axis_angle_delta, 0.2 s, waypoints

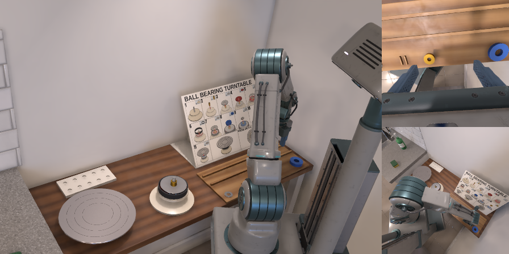R -74 -478 138, 0 -1 -100, -80 -60 1, 104. Base. Camera 326 865 1060, -4 -84 -54, -99 -2 10

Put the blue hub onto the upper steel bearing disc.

position: -5.1 -2.7 -0.6; rotation: -0.82 0.53 -0.19 0.3
base: 0.0 0.0 0.0
